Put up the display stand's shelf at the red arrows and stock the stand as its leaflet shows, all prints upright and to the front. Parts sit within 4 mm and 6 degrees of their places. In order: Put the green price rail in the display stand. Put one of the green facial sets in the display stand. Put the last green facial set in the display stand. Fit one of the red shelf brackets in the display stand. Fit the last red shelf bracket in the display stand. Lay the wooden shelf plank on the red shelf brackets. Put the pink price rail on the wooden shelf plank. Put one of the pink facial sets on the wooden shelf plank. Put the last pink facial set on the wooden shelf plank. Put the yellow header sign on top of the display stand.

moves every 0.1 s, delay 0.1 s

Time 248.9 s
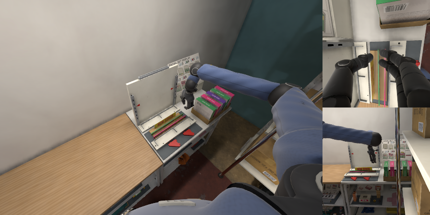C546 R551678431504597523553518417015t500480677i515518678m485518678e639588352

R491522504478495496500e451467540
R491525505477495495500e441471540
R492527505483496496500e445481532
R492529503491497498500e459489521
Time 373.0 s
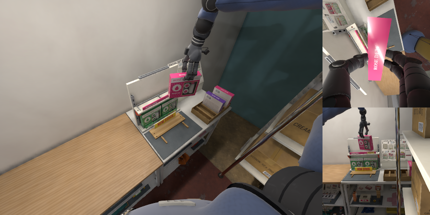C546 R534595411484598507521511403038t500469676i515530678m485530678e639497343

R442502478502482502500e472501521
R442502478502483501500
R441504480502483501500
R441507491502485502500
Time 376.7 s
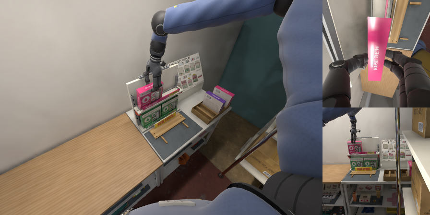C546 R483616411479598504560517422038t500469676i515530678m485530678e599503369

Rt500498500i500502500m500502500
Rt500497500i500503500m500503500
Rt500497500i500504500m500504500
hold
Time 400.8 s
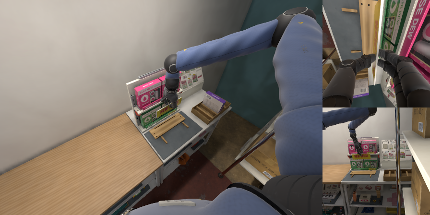C546 R516650407502596529440478577000t500489676i515510677m485510678e612527371

R499437498499501497500e502464490
R498436499e501465489
R498437499499500498500e500467488
R498437499499500498500e500467487
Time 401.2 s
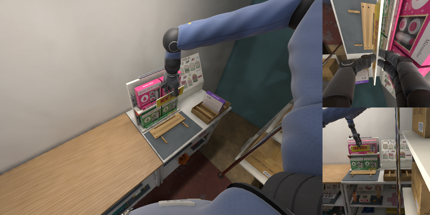C546 R516623407504596528440479577000t500489676i515510677m485510678e613511366

R497437501499501498500e497468488
R494438506499501498500e492470490
R486446515499500498500e483474495
R479455524499500498500e473472498
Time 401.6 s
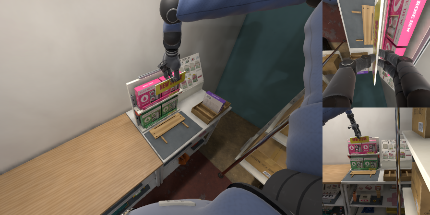C546 R515597409506596527440481578000t500489676i515510677m485510678e612496361

R472469533e458460496
R466482540500500498500e445453493
R468491539e449469498
R473496533e463492506
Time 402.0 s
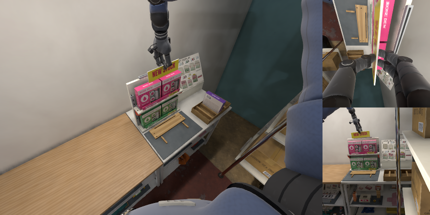C546 R503586424509596526440485578000t500489676i515510677m485510678e593479358

R483499523e478504509
R491500514e488506507
R496499505
hold
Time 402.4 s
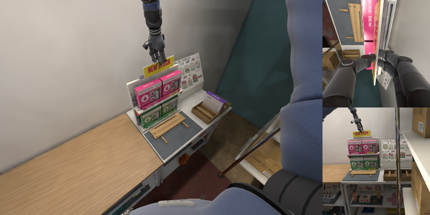C546 R497586434509596526440485578000t500489676i515510677m485510678e582477360

hold
hold
hold
R498499499
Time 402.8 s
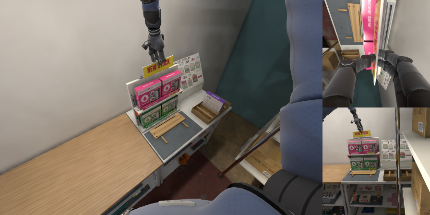C546 R496586434508596526440484578000t500489676i515510677m485510678e581477360

R498499499
hold
hold
hold
hold
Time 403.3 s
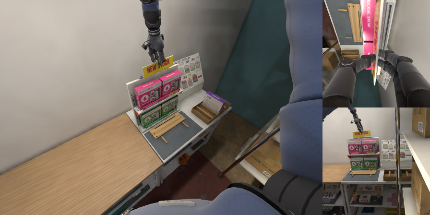C546 R496586434508596526440484578000t500489676i515510677m485510678e581477360

R498499499
R497499501
R496499502
R495498502
R495498502
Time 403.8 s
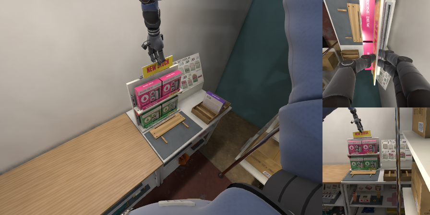C546 R495586435508596526440484578000t500489676i515510677m485510678e580477361

R496499502
R496499502
R496499503
R495498503
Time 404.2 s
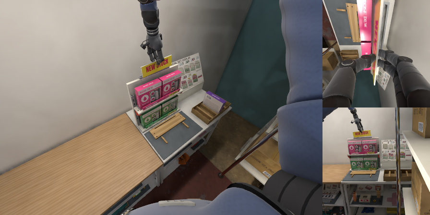C546 R494586437508596526440484578000t500489676i515510677m485510678e578478362

R495499502
R495499502
R496499502
R496498503
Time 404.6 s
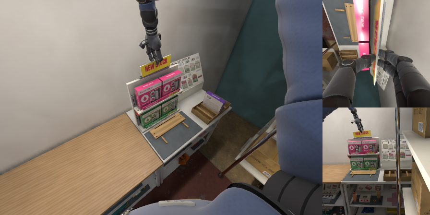C546 R492586439508596526440484578000t500489676i515510677m485510678e576478362

R495498503
R495498502500500501500
R495498502
R496498503500500500500
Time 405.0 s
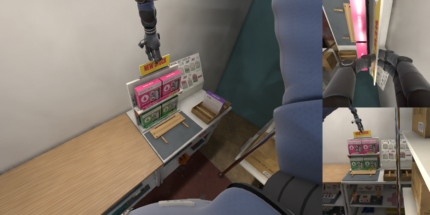C546 R490586440508596526440484578000t500489676i515510677m485510678e575479363

R496499502
R497501501
R498503500
R499503499e497503502
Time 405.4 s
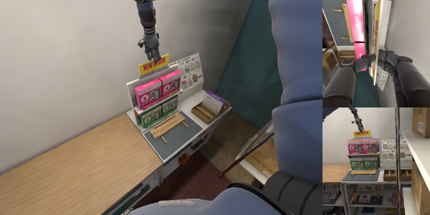C546 R489587442508596526440484578000t500489676i515510677m485510678e573480364

R499503498
R498503497
R497503496
R496502496499500500500
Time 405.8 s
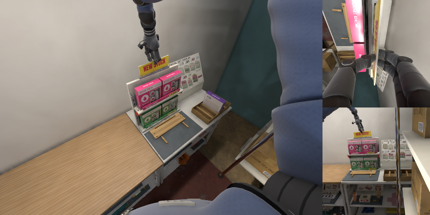C546 R489589442508596526440484578000t500489676i515510677m485510678e572480364

R497502497499500501500
R499503499499500502500
R501503499499500502500
R501503499499500502500
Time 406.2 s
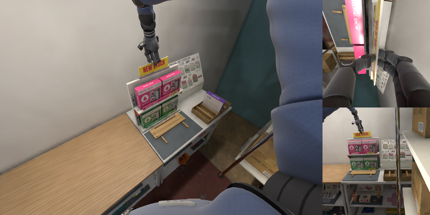C546 R489591442507597525440484578000t500489676i515510677m485510678e573482365

R500503499499500502500
R499502499
hold
R499500498
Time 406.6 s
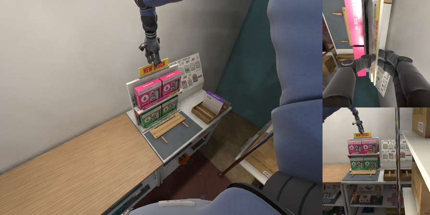C546 R489593442504597523440484579000t500489676i515510677m485510678e575483365

R499500498
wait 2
Rt500513494i500490496m500489496
Rt500502499i500498499m500498499
Rt500499500i500501500m500501500
Rt500498500i500502500m500502500
Rt500498500i500502500m500502500
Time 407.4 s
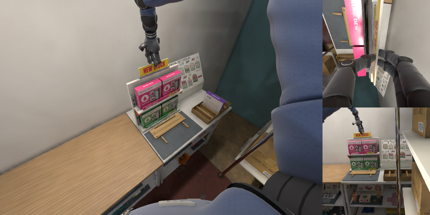C546 R489593442504597523440484579002t500487676i515511678m485512678e575483366

hold
hold
hold
Rt500499500i500501500m500501500
Ri500502500
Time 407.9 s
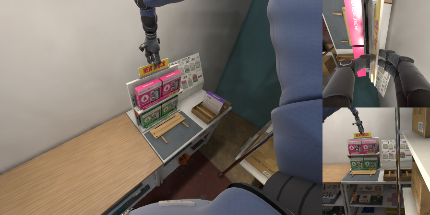C546 R489593442504597523440484579005t500485676i515513678m485513678e575484365

Rt500495500i500505500m500505500
Ri500505500
hold
hold
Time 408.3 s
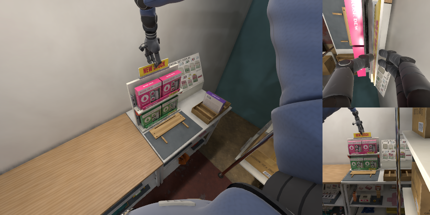C546 R489593442504597523440484579013t500482676i515517678m485517678e575484366

R499497498
R499493498
R499487498
R499482498
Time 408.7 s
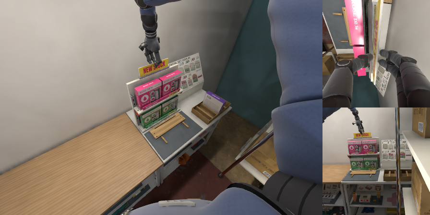C546 R489591442504597523440484579016t500480676i515518678m485518678e575483365

R499479498t500493500i500507500m500507500e495491496
R499478497t500484500i500516500m500515500
R504479493t500479500i500521500m500521500
R515481485501500500500
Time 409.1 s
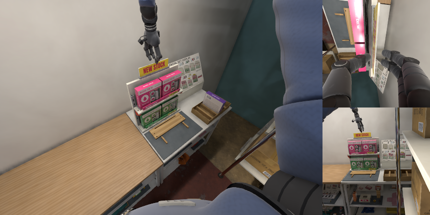C546 R489583441504597523440484579035t500470676i515528678m485527678e575479363

R527485478504500502500e537489484
R537491475508499505500e557491478
R542496473510499507500e570501477
R543501475511499508500
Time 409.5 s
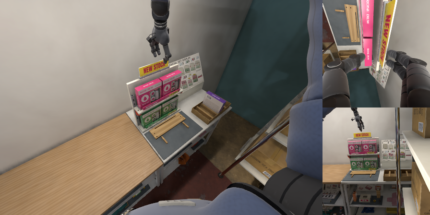C546 R503578433499595532441474576060t500458676i515540678m485540678e593473355

R541504479512498508500
R539507482512498507500
R538508483512499507500e567528472
R538508482511499507500e565527467
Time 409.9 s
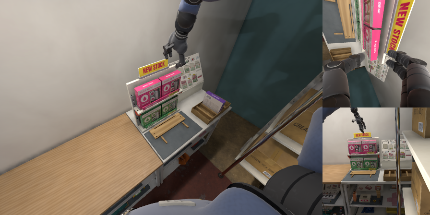C546 R520580425488586549443454568060t500458676i515540678m485540678e624481344

R536507482509499506500e561535470
R533506484508499505500e554539473
R524506489505500503500e540534480
R513503494502500502500e524526489
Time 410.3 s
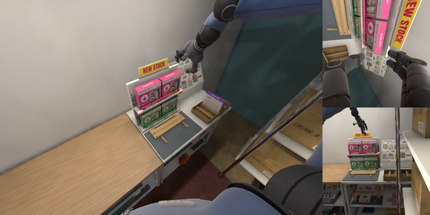C546 R536584419480577560447440560060t500458676i515540678m485540678e649494332

R504501497501500500500e513516495
hold
hold
hold
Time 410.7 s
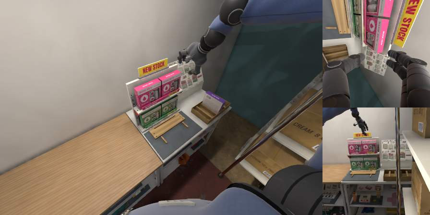C546 R538585418480576561447439559060t500458676i515540678m485540678e654499329

hold
hold
R500499499
R501498499
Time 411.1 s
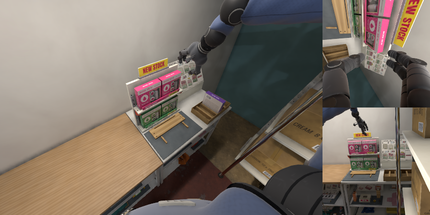C546 R538584418480576561447439559060t500458676i515540678m485540678e654500329

hold
R499498498
hold
hold
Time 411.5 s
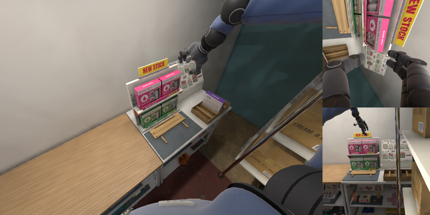C546 R539584418480577561447439559060t500458676i515540678m485540678e655500328

hold
hold
hold
hold
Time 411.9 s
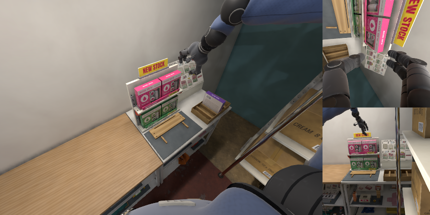C546 R539584418480577561447439559060t500458676i515540678m485540678e655500328

hold
hold
hold
hold
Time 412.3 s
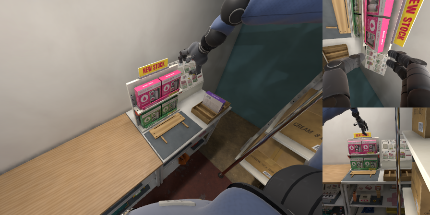C546 R539584418480577561447439559060t500458676i515540678m485540678e655500328

done
